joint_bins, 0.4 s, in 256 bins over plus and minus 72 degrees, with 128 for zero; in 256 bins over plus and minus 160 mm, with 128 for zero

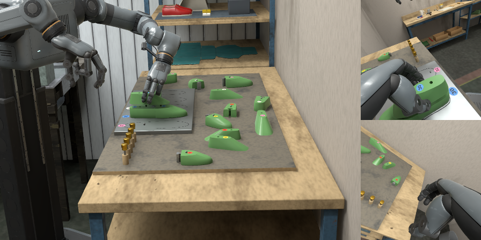R joints 25 85 -11 119 83 -67 18, 560 -319 289, 1 0 -100, 93 36 1, 55, tips 17 10 124, 27 82 125, 6 82 124, -13 41 66. L joints 14 71 -27 129 95 -59 -12, 409 152 99, -30 -17 -94, -49 87 0, 37, tips 17 -19 123, 26 -71 125, 6 -74 124, -14 -42 57. Torso joints 716. Base. Camera 1510 -1319 634, -52 79 -32, 84 53 -4

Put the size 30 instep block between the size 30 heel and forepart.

128 128 128 128 128 128 128 146 128 128 128 128 128 128 128 128 128 128 128 128 127 127 127 128 126 129 128 60 128 128 128 128 128 128 128 128 128 128 128 128 128 128 128 128
